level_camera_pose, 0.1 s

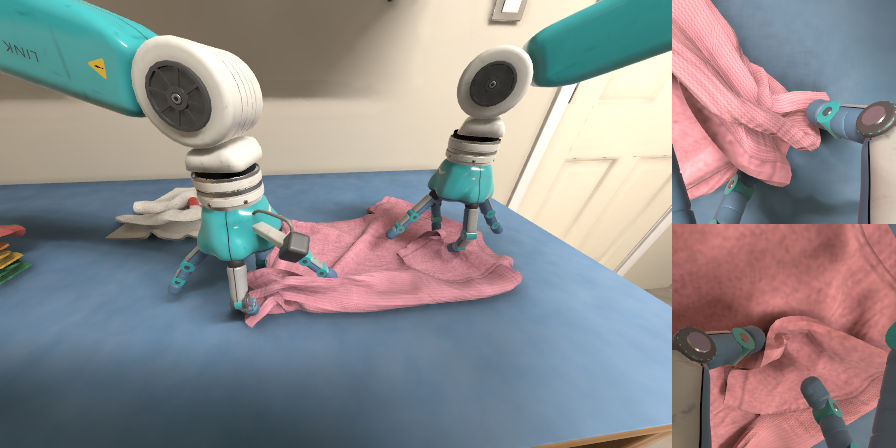R 181 212 307, 0 100 0, 10 0 -100, 37, tips 0 -25 123, 91 0 113, 0 25 123, -93 0 112. L -102 221 202, 0 100 -1, 10 -1 -99, 42, tips 0 28 123, 96 0 109, 0 -27 123, -95 0 109. Base. Head 3 32. Camera 253, 0 52 85, 100 0 0
R545553327500600500510500400037t500500500i500500500m500500500r500500500 L475555301500600499510499401042t500500500i500500500m500500500r500500500 B500500500 E500500

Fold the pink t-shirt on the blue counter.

Rt500501500i504500497r497500497 L475555301500600499510499401040t500499500r500500501 E499500
